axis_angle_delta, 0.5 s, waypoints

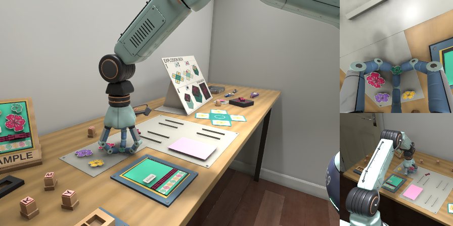R 606 43 -1, 0 0 -100, -49 87 0, 22, tips 0 -20 132, 17 9 132, -16 9 132. Base. Camera 247 502 308, 38 -87 -31, -91 -41 2

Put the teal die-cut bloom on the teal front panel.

position: 0.0 0.0 1.0; gripper: 2.0; thumb: 0.0 0.1 0.0; index: -0.1 0.0 -0.1; middle: 0.1 -0.1 0.0
base: 0.0 0.0 0.0
